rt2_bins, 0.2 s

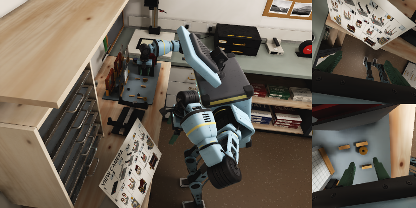R 431 -524 105, 0 0 -100, -99 15 0, 46. L 317 289 353, 26 0 -97, 0 -100 0, 110. Base. Camera 440 989 1175, -5 -73 -68, -100 4 3

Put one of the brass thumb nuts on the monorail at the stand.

0 126 119 107 129 128 123 148 128 128 128 128 128 128 0 128 128 128
